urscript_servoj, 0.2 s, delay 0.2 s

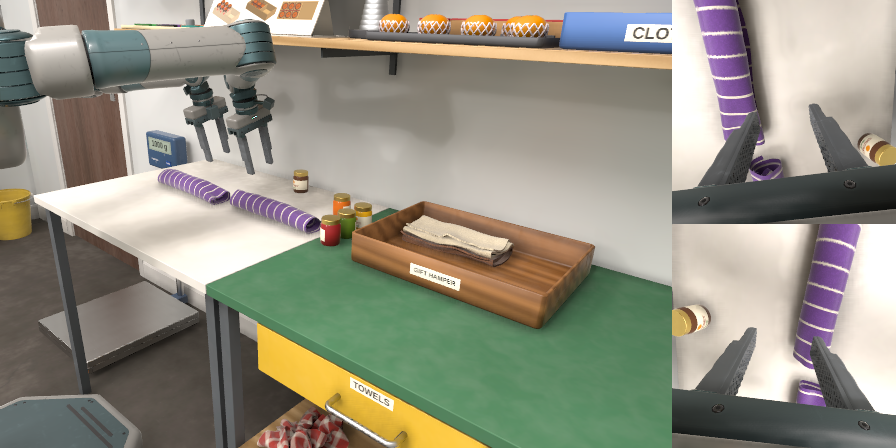R joints 96 22 -110 83 85 -67 -26, 742 -112 138, 24 0 -97, -97 1 -24, 65. L joints 77 20 -77 81 64 -89 -32, 743 85 139, 24 0 -97, 97 -1 24, 60. Torso joints 714. Base. Camera -267 -1226 529, 72 59 -36, 64 -77 3
servoj([1.6776, 0.3866, -1.9112, 1.4504, 1.4752, -1.1667, -0.4569]) # right
rq_move(125) # right
servoj([1.3415, 0.3517, -1.3390, 1.4175, 1.1238, -1.5504, -0.5611]) # left
rq_move(136) # left
set_torso([0.714])
set_base([0.000, 0.000, 0.0000])

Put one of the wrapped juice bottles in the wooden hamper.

servoj([1.6629, 0.4836, -1.9053, 1.4997, 1.5236, -1.1905, -0.5387]) # right
rq_move(87) # right
servoj([1.3204, 0.4705, -1.3039, 1.4036, 1.2719, -1.6372, -0.6806]) # left
rq_move(88) # left
